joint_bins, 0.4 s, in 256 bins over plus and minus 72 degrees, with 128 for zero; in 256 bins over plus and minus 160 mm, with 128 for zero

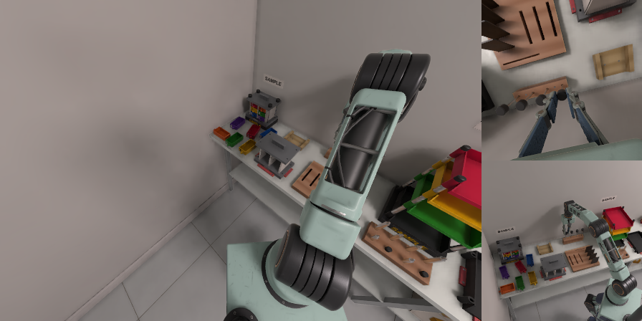R joints 30 48 -13 65 10 68 6, 531 -375 127, -1 -1 -100, 74 67 -1, 23. Torso joints 339. Base. Camera -4 131 647, 63 -3 -78, -6 -100 0

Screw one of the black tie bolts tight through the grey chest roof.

128 124 128 123 127 136 129 0 128 128 128 128
